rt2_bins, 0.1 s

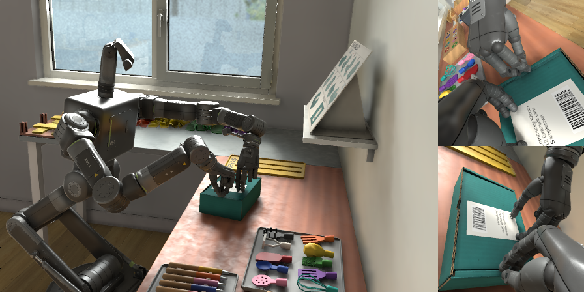R 588 -124 90, 4 8 -100, 49 87 9, 0, tips 15 44 123, 24 51 125, 6 51 124, -10 43 56, -22 42 51. L 634 -24 91, 0 1 -100, -14 99 1, 41, tips 15 -20 125, 23 -76 125, 6 -76 126, -10 -40 66, -22 -39 60. Base. Camera 1089 -1510 731, -33 89 -30, 93 36 4

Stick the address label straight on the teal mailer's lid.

0 126 122 136 128 128 126 160 128 120 129 128 134 128 128 136 128 128 127 131 128 127 130 123 138 136 126 127 137 79 128 128 128 128 128 128 128 128 128 128 128 128 128 128 128 128 128 128
